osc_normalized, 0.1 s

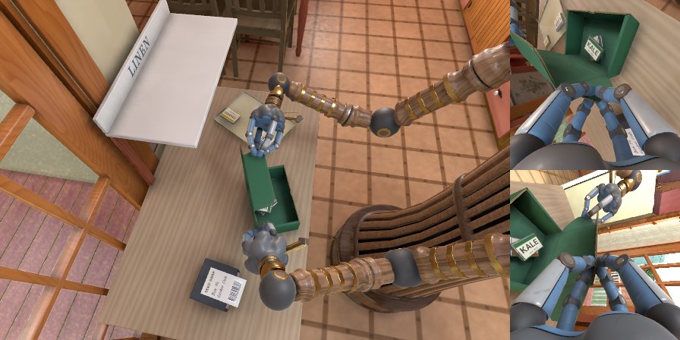R 753 -62 264, 15 97 -18, 86 -4 51, 3, tips 0 -12 178, 11 1 178, 0 11 178, -11 -2 178. L 719 199 200, 23 -62 -75, -93 10 -37, 1, tips 0 10 178, 12 2 177, 0 -10 178, -13 -1 178. Base. Camera 673 438 1079, 9 -47 -88, -99 -13 -3

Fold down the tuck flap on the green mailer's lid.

[-0.008, -0.003, -0.024, 0.019, -0.110, -0.010, 1.00, 0.000, 0.000, 0.000, 0.000, 0.000, 0.000, 0.000, 0.000, 0.000, 0.000, 0.000, 0.000, -0.004, -0.002, 0.000, 0.007, 0.015, -0.002, 1.00, 0.000, 0.000, 0.000, 0.000, 0.000, 0.000, 0.000, 0.000, 0.000, 0.000, 0.000, 0.000, 0.000, 0.000, 0.000]
